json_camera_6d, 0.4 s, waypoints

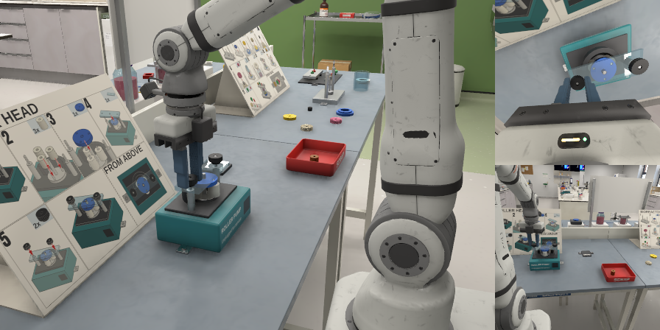R -102 22 850, 1 92 39, 54 -34 77, 27. Camera 484, -1 -92 -39
{"arm": {"position": [-0.102, 0.022, 0.850], "rotation": [-0.841, -0.203, 0.502, 0.541, -0.336, 0.771], "gripper": 0.027}}

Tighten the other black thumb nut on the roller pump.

{"arm": {"position": [-0.102, 0.022, 0.850], "rotation": [-0.011, -0.398, 0.917, 1.000, -0.018, 0.005], "gripper": 0.000}}
